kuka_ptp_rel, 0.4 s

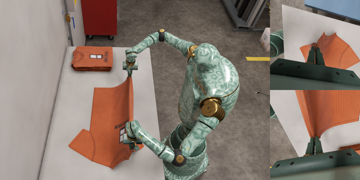R joints 87 57 -91 97 -127 99 -78, 483 -321 178, 1 -1 -100, 100 -1 1, 4. L joints 53 41 -39 96 115 -142 0, 489 295 179, -1 0 -100, 100 -1 -1, 5. Torso joints 375. Base. Camera 575 1066 1563, -7 -66 -75, -100 4 5

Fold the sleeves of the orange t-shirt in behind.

R: PTP_REL {A1 4.61, A2 4.56, A3 0.61, A4 8.42, A5 0.23, A6 5.81, A7 0.84}
R: GRIP(0.0)
L: PTP_REL {A1 6.65, A2 7.55, A3 -6.76, A4 8.47, A5 10.22, A6 0.75, A7 7.26}
L: GRIP(6.5)
